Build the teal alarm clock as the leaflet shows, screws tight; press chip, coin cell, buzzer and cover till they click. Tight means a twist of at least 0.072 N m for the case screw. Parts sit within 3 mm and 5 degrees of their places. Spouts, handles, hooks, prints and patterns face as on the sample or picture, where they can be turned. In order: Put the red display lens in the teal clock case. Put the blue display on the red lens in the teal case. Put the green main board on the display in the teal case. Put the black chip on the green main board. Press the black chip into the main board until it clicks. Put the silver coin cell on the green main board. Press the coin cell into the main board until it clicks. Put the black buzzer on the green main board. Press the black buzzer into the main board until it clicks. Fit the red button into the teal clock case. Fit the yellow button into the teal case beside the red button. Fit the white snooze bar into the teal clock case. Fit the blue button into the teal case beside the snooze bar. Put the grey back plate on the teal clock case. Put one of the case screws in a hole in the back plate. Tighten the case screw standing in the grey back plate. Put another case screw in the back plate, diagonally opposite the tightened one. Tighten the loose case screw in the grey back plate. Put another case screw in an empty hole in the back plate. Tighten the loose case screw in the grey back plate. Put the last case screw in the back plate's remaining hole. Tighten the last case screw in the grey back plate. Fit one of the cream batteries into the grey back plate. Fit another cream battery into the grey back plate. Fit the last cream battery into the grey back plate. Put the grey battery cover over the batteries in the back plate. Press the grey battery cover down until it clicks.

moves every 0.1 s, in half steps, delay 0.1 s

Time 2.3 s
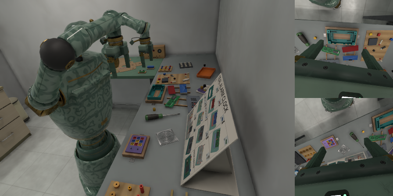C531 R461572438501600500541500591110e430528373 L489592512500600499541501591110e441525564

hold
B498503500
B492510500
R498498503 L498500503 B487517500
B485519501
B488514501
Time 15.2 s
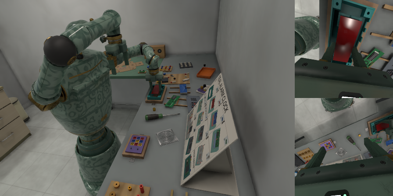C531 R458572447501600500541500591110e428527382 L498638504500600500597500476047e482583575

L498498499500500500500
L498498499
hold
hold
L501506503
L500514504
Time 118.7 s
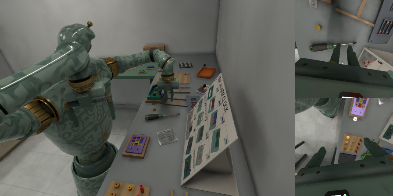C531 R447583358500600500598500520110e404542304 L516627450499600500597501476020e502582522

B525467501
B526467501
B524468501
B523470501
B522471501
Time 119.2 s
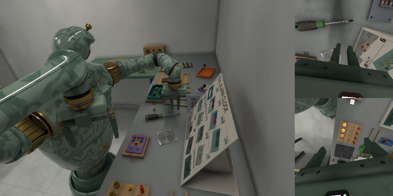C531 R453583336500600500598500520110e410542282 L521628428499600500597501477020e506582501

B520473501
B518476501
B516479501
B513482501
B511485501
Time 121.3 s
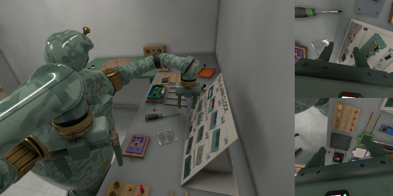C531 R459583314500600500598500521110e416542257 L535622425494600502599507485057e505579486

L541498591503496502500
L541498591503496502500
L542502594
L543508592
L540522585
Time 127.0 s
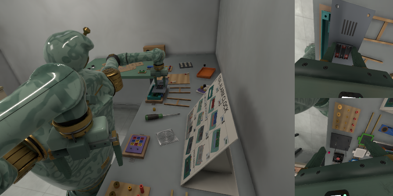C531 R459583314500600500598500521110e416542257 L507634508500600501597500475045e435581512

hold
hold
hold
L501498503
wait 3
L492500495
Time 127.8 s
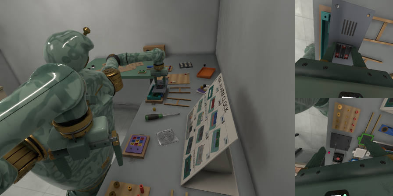C531 R459583314500600500598500521110e416542257 L507633508500600501597500475045e435581512

L484502492
L476502489
L473504487
L474504488
L476506489497500501500
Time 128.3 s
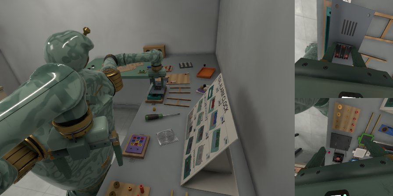C531 R459583314500600500598500521110e416542257 L502634506500600501597500475045e430581512

L481508493
L489508495e489512498
L495508497
L498508499
L500508500
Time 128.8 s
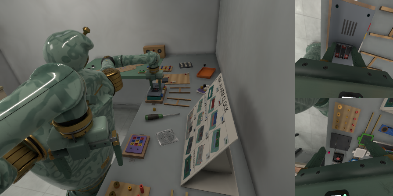C531 R459583314500600500598500521110e416542257 L498636504500600500597500475045e426583511

L500506500
hold
L497502501
L499500502
hold
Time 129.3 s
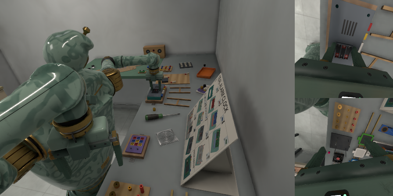C531 R459583314500600500598500521110e416542257 L498638504500600500597500475045e426584511

L500500500
L499502497
L498500499
L497500501
hold
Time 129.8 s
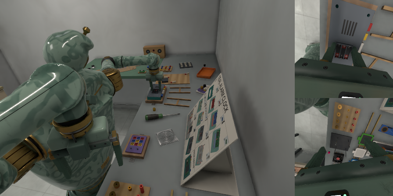C531 R459583314500600500598500521110e416542257 L498638504500600500597500475045e426584511

hold
L500500500
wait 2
L500500500503500499510
L500500500503500499508
hold
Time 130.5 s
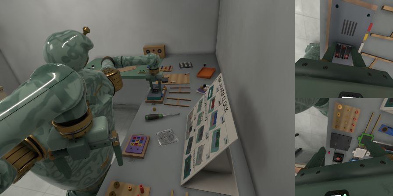C531 R459583314500600500598500521110e416542257 L498638504501600500597499475045e426584511

hold
hold
hold
L500498500500500500500
hold
hold
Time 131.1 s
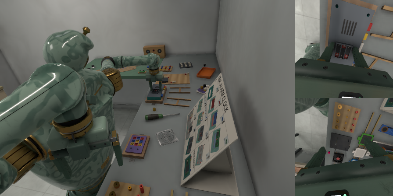C531 R459583314500600500598500521110e416542257 L498639504500600500597500475053e426584511

hold
L500484500500498500500
L506468494500494500500
L533464478500488500500e540478509
L560468463500484500500e568478513
L579482451500482500500e591480511
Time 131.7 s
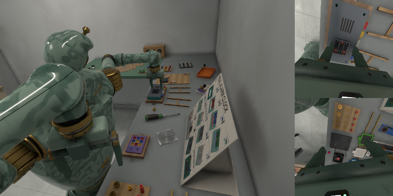C531 R458583314500600500598500521110e416542257 L501633502500600500598500480053e430580512

L590494446500482500467e601486506
L595498442498482499500e605496499
L593500441499480497500
L592500443501480498500
L592500443501482498500
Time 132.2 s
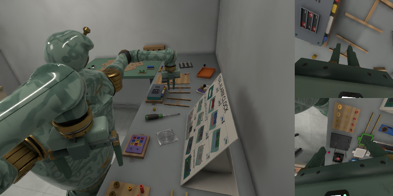C531 R459583314500600500598500521110e416542257 L525631488500600500600500497020e458577512

L593500441499482497500
L592500443499480497500
L592498445501480498500
L592498445501482498500
L593500444499482497500e589510436
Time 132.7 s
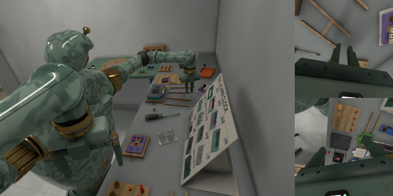C531 R459583314500600500598500521110e416542257 L548631473499600500599501514020e486581502

L592500445499482497500
L592502445502482497500
L587510447502480497500
L569518459501480498500
L548526474501482498500
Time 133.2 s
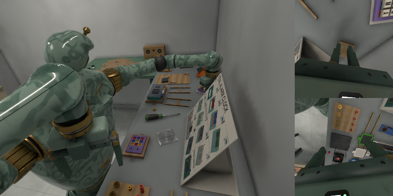C531 R459583314500600500598500521110e416542257 L576632456499600500594501533020e509583481

L526526489502482497500
L510520499500482496500
L502510504499490497500
hold
hold
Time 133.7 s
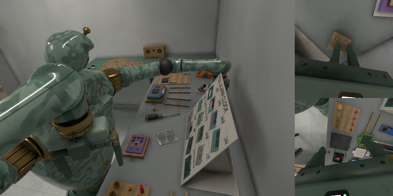C531 R459583314500600500598500521110e416542257 L583638452500600500588500547020e514586473

L500510507
L502522511498500499500
L502526508
L501522503
L500518500
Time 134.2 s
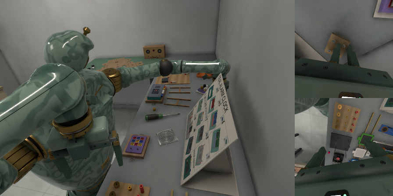C531 R459583314500600500598500521110e416542257 L584641454500600499588500547020e514587473

L497514501
hold
hold
hold
L499496502
L499492502
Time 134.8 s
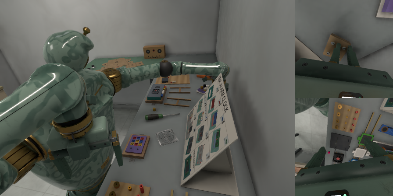C531 R459583314500600500598500521110e416542257 L584645454500600499588500547020e514589473

L500492500
hold
L498498499
L498498499500500500480
L499498502
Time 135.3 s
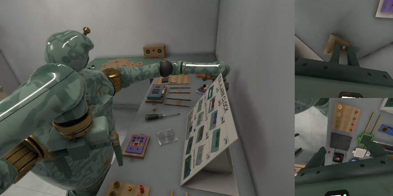C531 R459583314500600500598500521110e416542257 L584644454500600499588500547019e514588473

hold
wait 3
L498496499
L498484499
L498468503500494500500
L491448511500468500500
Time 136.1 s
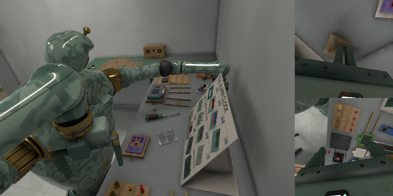C531 R459583314500600500598500521110e416542257 L584642454500600499588500547008e514588473

L477436521500442500500
L458446539500430500500
L444464554500426500500
L437484561500428500500
L434492565499426502500
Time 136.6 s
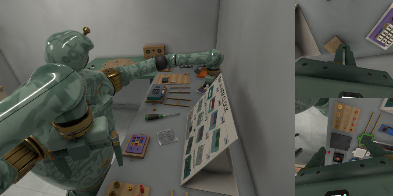C531 R459583314500600500598500521110e416542257 L577630460501600499559500580008e507582484

L434498565499426502500
L433500564500426500500
L433498564500426500500
L432498565499426502500
L432500565499426502500
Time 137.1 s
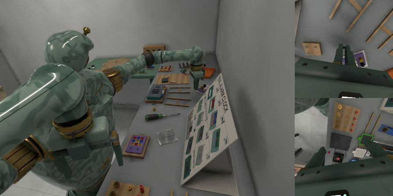C531 R459583314500600500598500521110e416542257 L557629479501600500486500599008e488580501

L432500565500426500500
L433498564500426500500e429500533
L434498565500426500500e432502525
L434498565500426500500e429500521
L433498564502426501500e427496517
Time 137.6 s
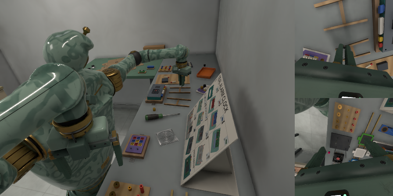C531 R459583314500600500598500521110e416542257 L539629497500600499425501566008e468580510

L434498562502426501500e435492513
L435500563500428500500e432490509
L434502565500428500500e435488505
L437506561503428499500e437488502
L446514551503426499500e452488500
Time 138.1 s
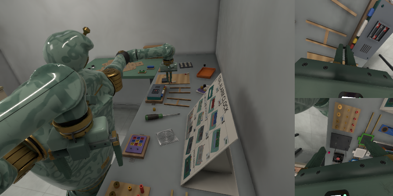C531 R459583314500600500598500521110e416542257 L521629514500600499400500502008e449578513

L459522538500428500500e465490499
L479524522501440498500e484492499
L493520507501456498500e496494500
L497510501500476500500e500500500
hold
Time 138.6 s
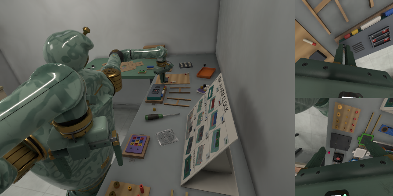C531 R459583314500600500598500521110e416542257 L512635523500600499417500444008e441575513

hold
L499502502501500498500
L501506503499500497500
L501506503
L500506500
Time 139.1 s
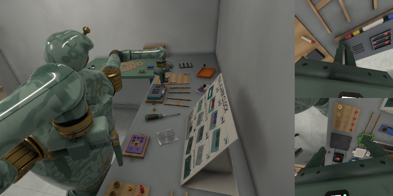C531 R459583314500600500598500521110e416542257 L512635523501600500419500441008e441576513

hold
hold
L498500499
L498502499
hold
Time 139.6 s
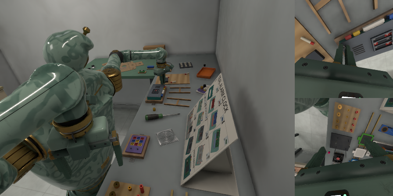C531 R459583314500600500598500521110e416542257 L512637523501600499419500442008e441576513

L499500502
hold
L502500501
L500500500
L498502499
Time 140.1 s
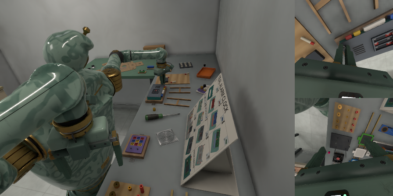C531 R459583314500600500598500521110e416542257 L512637523501600499419500442008e441576513

hold
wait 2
L500500500
L500504500
L501506498
hold
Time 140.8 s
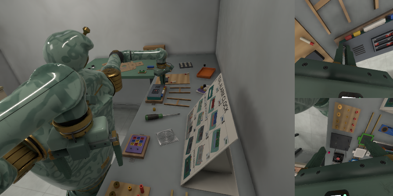C531 R459583314500600500598500521110e416542257 L512638523501600499419500441008e441576513

hold
L499500497500508500500
L499500497500544500500
L501500498500584500500e497526501
L501500498500602500500
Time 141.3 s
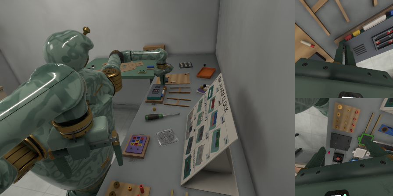C531 R459583315500600500598500521110e416542257 L512638523501600500415500447008e441577513

L501500498499606502500e500532500
L499500497499606502500
L499500497499608502500e501532498
L499500497499606502500
L501500498499606502500e504530498
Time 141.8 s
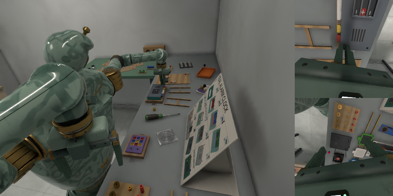C531 R459583315500600500598500521110e416542257 L512638523501600499413501549008e440585513

L499500497499608502500
L499500497499606502500e507530497
L499500497499606502500
L499500497500606500500e505530496
L499498497500606500500e504534493
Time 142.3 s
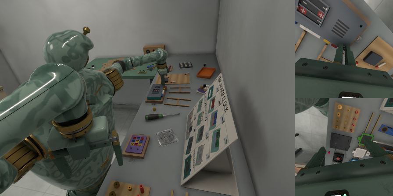C531 R459583315500600500598500521110e416542257 L512638523501600499484501599008e441593512

L499498497499604502500
L498500499499606502500e509528494
L499498497500608500500e508536491
L501498498500606500500e510530492
L501498498499606502500
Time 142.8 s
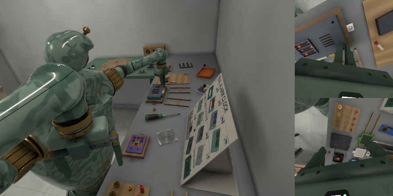C531 R459583314500600500598500521110e416542257 L512639523501600499581499558008e443601510

L498498499499606502500
L498498499500604500500e501506498
L501500498500606500500e497498501
L501498498502606501500
L498498499500606500500e500500500
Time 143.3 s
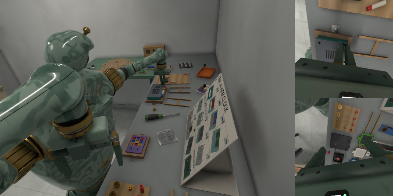C531 R459583314500600500598500521110e416542257 L512639523501600499593499462008e444604509

L498498499499604502500
L498498499499604502500e499494502
L501500498500604500500e501492503
L501498498500606500500
L498498499500598500500
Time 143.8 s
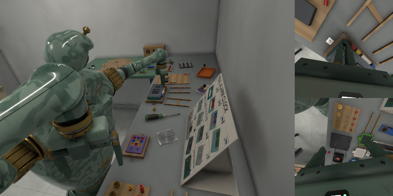C531 R459583315500600500598500521110e416542257 L512639523501600499518499402008e444604510

L498498499500560500500
hold
L501498498500504500500
hold
hold
